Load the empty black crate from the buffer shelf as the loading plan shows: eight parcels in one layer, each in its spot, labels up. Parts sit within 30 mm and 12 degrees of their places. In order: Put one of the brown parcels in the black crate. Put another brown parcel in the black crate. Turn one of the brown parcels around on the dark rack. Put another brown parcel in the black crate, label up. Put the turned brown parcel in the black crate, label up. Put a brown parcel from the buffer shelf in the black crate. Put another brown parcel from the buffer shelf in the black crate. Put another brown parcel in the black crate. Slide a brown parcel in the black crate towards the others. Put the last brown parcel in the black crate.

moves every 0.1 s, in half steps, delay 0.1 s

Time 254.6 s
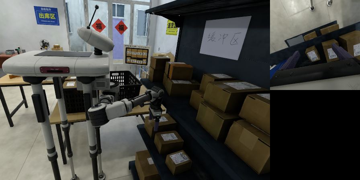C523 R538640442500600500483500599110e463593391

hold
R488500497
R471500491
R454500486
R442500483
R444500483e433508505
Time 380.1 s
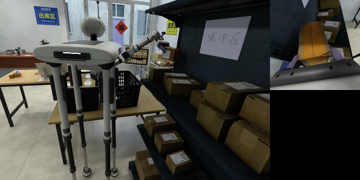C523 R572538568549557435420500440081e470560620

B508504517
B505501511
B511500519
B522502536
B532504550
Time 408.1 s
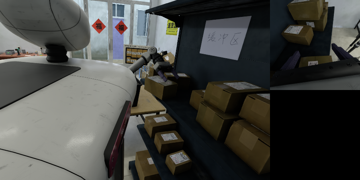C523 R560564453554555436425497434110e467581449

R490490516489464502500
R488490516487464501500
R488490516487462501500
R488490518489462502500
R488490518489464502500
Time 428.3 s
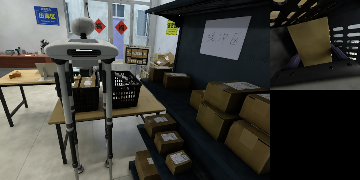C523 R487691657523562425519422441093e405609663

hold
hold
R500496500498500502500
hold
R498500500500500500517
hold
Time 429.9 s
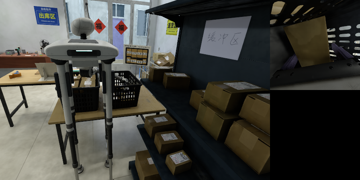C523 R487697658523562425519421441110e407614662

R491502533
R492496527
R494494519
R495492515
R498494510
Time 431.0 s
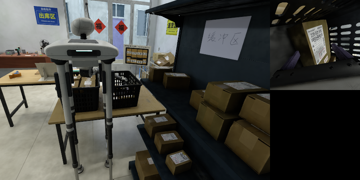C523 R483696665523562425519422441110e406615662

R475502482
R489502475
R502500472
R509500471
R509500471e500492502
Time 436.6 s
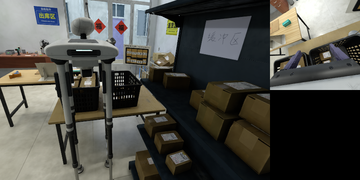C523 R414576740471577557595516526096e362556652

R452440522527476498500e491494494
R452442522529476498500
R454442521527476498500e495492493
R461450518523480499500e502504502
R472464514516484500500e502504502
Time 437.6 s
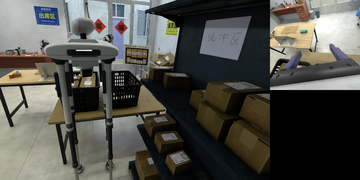C523 R398557746455558569584501554096e361555651

B493500497
B483499493
B470498489
B459498485
B449498480
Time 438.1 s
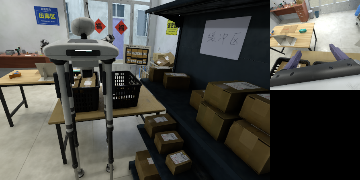C523 R407557739457558569585501552096e369555642

B442498477
B438498476
B436497475
R498500500 B436497475
B438498476
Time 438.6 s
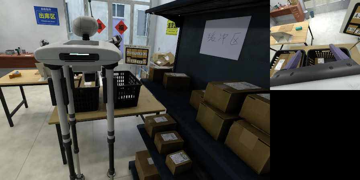C523 R438557707463558573590501544096e392555614

B443498478
B451498481
B461498485
B472499489
B484499493
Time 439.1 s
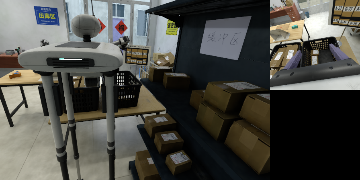C523 R460556679469557576593501538096e407555591

B494499497
B495498499
B490497497
B482494494
B475492492
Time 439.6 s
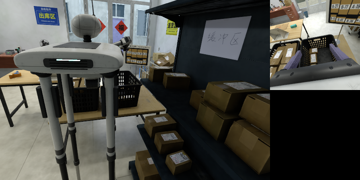C523 R465557674470558576593501536096e411555586

B469490490
B463488488
B458486487
B453484485
B448483483
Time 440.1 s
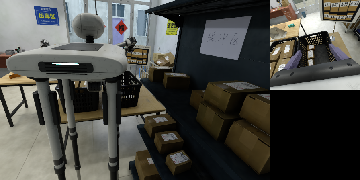C523 R483557654473558577595501532096e426555568

B444482482
B440481481
B437480480
B435479479
B433478478
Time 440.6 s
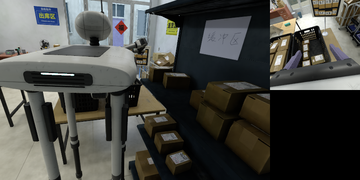C523 R508557623478558579596501526096e444555543

B431478478
B430478478
B430478478
B431478478
B433478478
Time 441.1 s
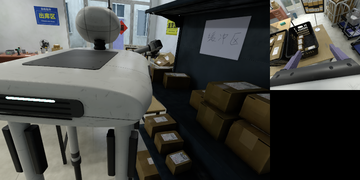C523 R541557575485557580598501517096e472555498

B434479479
B436480480
B439480480
B443481481
B447483483
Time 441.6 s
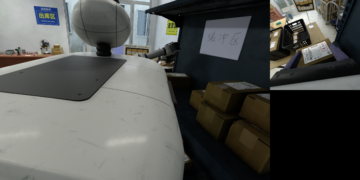C523 R566557533491557581600501510096e491555462

B452485485
B457486486
B462487488
B468489490
B474491491
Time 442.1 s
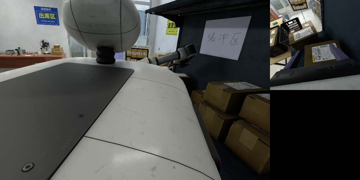C523 R581557503496557582600501504096e501555438

B480494493
B487496496
B494498498
hold
hold
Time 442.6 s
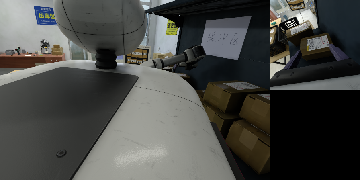C523 R585557493497557582600501502096e504555431

hold
hold
hold
hold
R499502504
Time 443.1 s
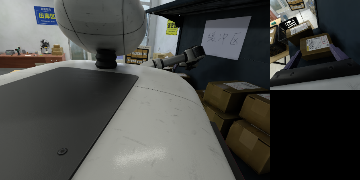C523 R585557493497558582600501502096e504555431

R498506526
R498514555
R499522578500502500500
R498524592500502498500
R497524598
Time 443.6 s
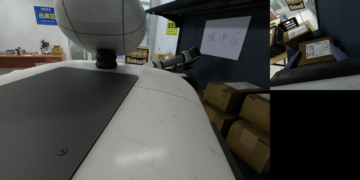C523 R585560506498558582600501502096e505557432

R497526598500502498500
R497528594
R497530585
R499532557502502498500
R501532525
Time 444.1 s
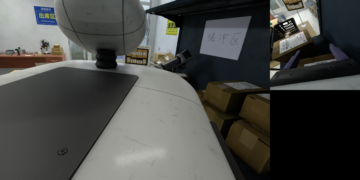C523 R584569531499558581600500501096e516565432

R502524500502504500500
R503516486502508500500
R508510473500512500500
R509504461500516500500
R512502445500526500500
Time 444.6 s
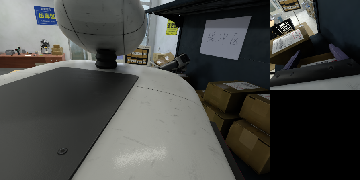C523 R585573527506557582600500492096e507567436

R513504435498536500500
R509504430498538500500
R506504430498538500500
R502504429500540502500
R495504429500540502500
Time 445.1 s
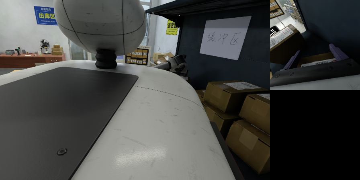C523 R587573508534557575591500459096e486569438

R489504430498540502500
R485504431498540502500
R478504434500538500500
R474504435500538500500
R469504436498540502500e442540495
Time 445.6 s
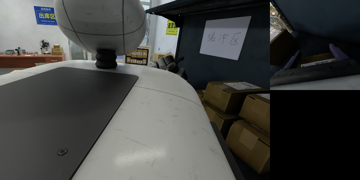C523 R582573489558556559571500430096e468575437

R467504439498540502500
R461504444498540502500
R460504450500536502500
R468504462500528500500
R479504477498520500500
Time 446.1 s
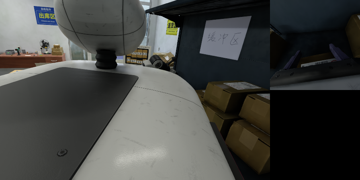C523 R573573474573557537545501411096e455585435

R490504490
hold
hold
R489504493498508502500
R481504485498514502500
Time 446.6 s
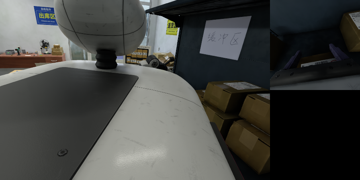C523 R571573472576557532539500408096e453587435

R476506486
R479506491500504502500
R486506497
hold
hold
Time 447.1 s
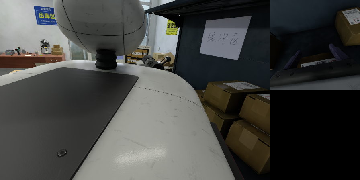C523 R567573469577557529535500406096e450589433

R499486504
R495468503500502500514
R484452496505506495500
R468452487512510490500
R449460480520514486500
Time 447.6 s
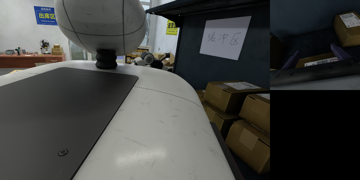C523 R563564468580553528531503405110e448588432

R438472476524516483500
R432476473525518481500
R432478473525520479500
R433478471525522479500
R433478471525520481500
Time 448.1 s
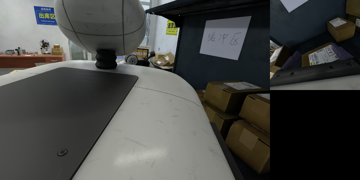C523 R546557461592532523517522404110e436606425

R433478471525520481500
R431478470525520481500
R431478470527520481500
R431478468527520481500
R431480468525522479500
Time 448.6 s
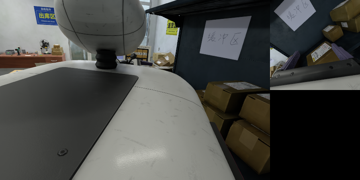C523 R527551452599511512506543410110e434623418

R431480470525522481500
R435482471527520481500
R439486472529518482500
R446496476530516484500
R453504479533512489500
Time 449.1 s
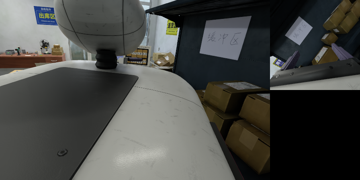C523 R510547444600493495501565424110e437634415

R466512486535506491500
R481522494536502494500
R500536502535496498500
R515544507534490502500
R528550514534484504500
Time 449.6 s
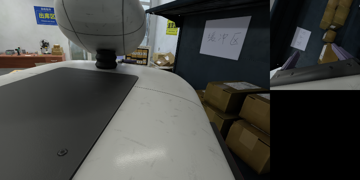C523 R506553443599491493504585447110e441641414

R536556520532480505500
R545560527529478509500
R549560527526476510500
R551560528527476508500
R549560527527476508500
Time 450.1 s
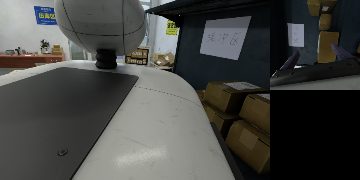C523 R518570450599498513505597477110e449654408

R551560528526476510500
R549558527526476510500
R540548523521478507500
R529536517516484504500
R515520507509492504500
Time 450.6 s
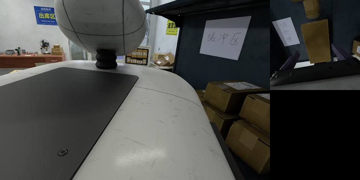C523 R530584456595500532501600499110e457665401

hold
R500500500
hold
R502500500
R512500503
R523500505
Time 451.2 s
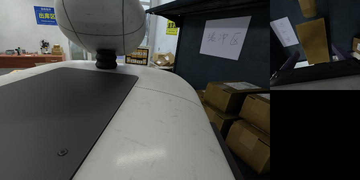C523 R531585456594500533499600500110e458665401

R531500509
R535500510
R534500512
R532500511
R527500508
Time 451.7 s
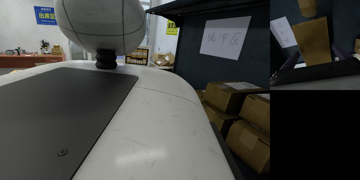C523 R539585459594501533499600500110e461663405

R521500507
hold
R504500501
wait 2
R500500500500500500460
R500500500500500498460
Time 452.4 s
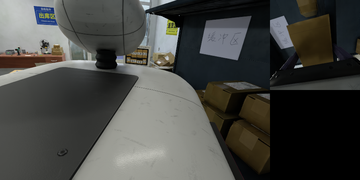C523 R543585460594501533499600500110e462663406

R500500500500500498460
hold
hold
R500500500500500500460
R500500500500500500490
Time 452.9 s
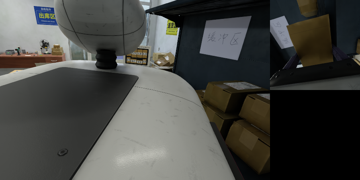C523 R543585460594500533500600500098e462664405

R500500500500500502490
R498492500500500502490
R492476498
R488448497500500502500
R489420495499500504500
R493400496499500506500
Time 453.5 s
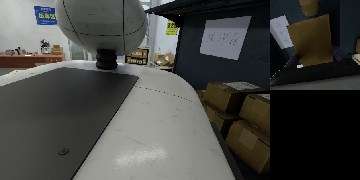C523 R541578460595503533497600499098e457654414

R497392497498498508500
R498392500496498509500e483380568
R498392498495500511500e491376559
R498402498498500510500
R498420498499500506500
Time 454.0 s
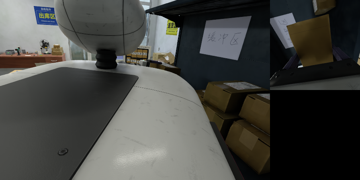C523 R540550460593515532486599495098e452621431

R498448500500500502500
R498476502
hold
R500498500
hold
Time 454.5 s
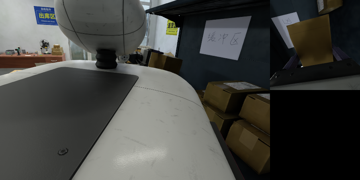C523 R540541460593518532483598494098e452613433

B503501501
B511505505
B522510510
B533515515
B542520520
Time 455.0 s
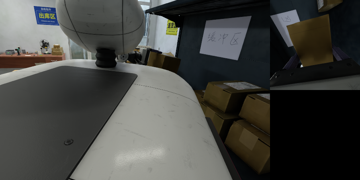C523 R537541465592518534483598494098e449613437

B549524524
B555526526
B558527527
B558528527
B556527526
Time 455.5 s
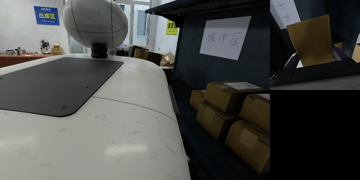C523 R511541503589518543484598492098e424613469

B552525525
B546522522
B538518518
B529513513
B518508508
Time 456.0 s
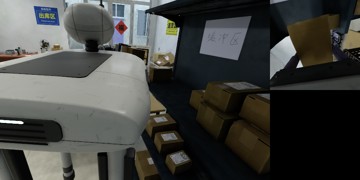C523 R487541533585518550485598491098e405613489

B507503504
B504501502
B509501503
B517502505
B525504508
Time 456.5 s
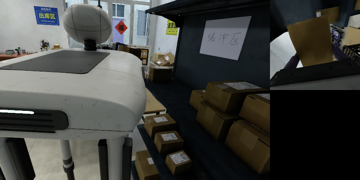C523 R483540537584518551485598491098e401613494

B532505510
B538506513
B543506514
B548507516
B553508518
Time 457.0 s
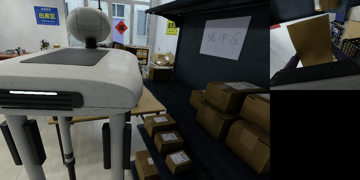C523 R472541558582518555485598490098e392613512

B558509519
B562510520
B565510521
B568510523
B570511523
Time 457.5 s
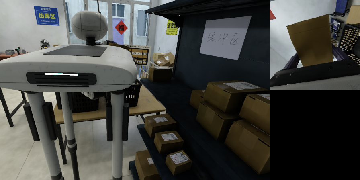C523 R454541588578518560486598489098e378613534

B571512524
B572512524
B572511524
B572511523
B570511523
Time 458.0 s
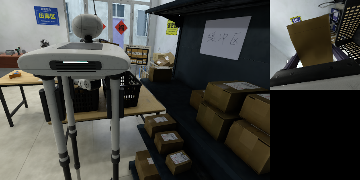C523 R424541630572518568487598488098e352613572

B568511523
B566510522
B563509521
R500498498502500498500 B559509519
B554509518
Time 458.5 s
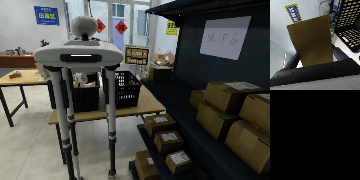C523 R396541662566518573488598486098e329613597

B550508516
R500496498 B545506515
B539505513
B532505511
B526504508
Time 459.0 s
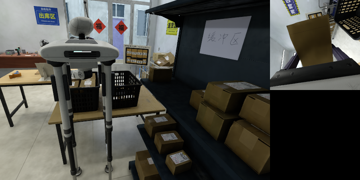C523 R375541683562518577489598486098e313614614

B519503506
B513502504
hold
hold
hold
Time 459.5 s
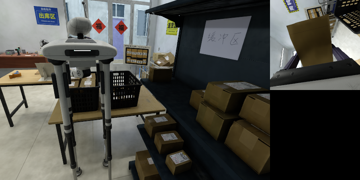C523 R368541689560518578489598486098e309614618

hold
hold
hold
hold
R521514507498494500500
